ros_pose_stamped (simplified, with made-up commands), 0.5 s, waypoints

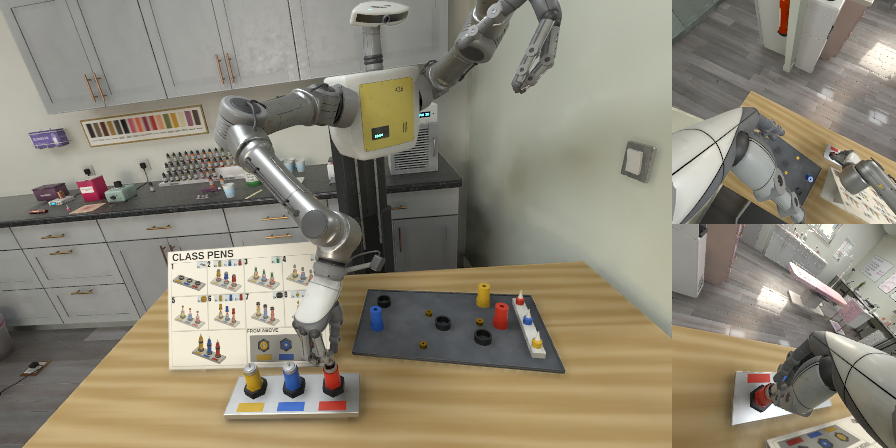R 640 -544 109, -1 4 -100, 44 -90 -4, 12, tips 16 34 134, 25 61 136, 6 63 135, -11 47 60. L 693 -203 586, -42 -54 -73, -79 -17 59, 104, tips 9 10 133, 25 -112 135, 6 -113 135, -11 -113 131. Base. Camera 1109 -707 593, -83 38 -40, 46 88 -12
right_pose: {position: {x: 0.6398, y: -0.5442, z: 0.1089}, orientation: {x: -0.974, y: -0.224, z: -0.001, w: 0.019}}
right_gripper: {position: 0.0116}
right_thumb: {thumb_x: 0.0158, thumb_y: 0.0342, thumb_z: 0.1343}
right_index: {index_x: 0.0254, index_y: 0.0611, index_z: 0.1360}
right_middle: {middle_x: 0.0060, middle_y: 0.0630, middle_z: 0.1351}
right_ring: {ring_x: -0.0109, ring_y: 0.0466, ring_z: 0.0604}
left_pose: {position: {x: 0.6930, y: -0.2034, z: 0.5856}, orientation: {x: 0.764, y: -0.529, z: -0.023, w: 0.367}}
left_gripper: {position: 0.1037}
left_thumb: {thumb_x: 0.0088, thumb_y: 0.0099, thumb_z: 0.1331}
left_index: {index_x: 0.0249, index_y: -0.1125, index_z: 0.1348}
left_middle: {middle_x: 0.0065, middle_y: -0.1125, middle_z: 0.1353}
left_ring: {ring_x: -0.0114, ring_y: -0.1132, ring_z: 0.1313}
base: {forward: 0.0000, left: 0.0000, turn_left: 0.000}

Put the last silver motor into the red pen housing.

right_pose: {position: {x: 0.6416, y: -0.5488, z: 0.1032}, orientation: {x: -0.983, y: -0.174, z: -0.006, w: 0.052}}
right_gripper: {position: 0.0005}
right_thumb: {thumb_x: 0.0169, thumb_y: 0.0512, thumb_z: 0.1284}
right_index: {index_x: 0.0237, index_y: 0.0504, index_z: 0.1318}
right_middle: {middle_x: 0.0058, middle_y: 0.0565, middle_z: 0.1321}
right_ring: {ring_x: -0.0109, ring_y: 0.0467, ring_z: 0.0604}
left_pose: {position: {x: 0.6933, y: -0.2038, z: 0.5853}, orientation: {x: 0.764, y: -0.529, z: -0.024, w: 0.367}}
